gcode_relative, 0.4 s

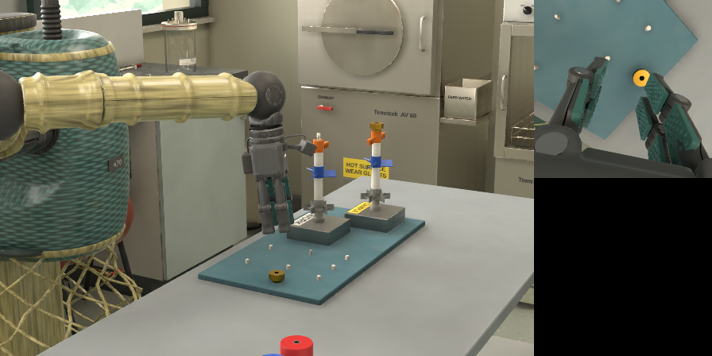R 698 -215 117, 13 -2 -99, 30 -95 6, 45. Camera 1335 -1635 627, -41 87 -27, 91 42 -1

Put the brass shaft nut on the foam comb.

G91 G1 X13.5 Y-33.0 Z-34.8 A0.6 B6.5 C5.9 S44.6
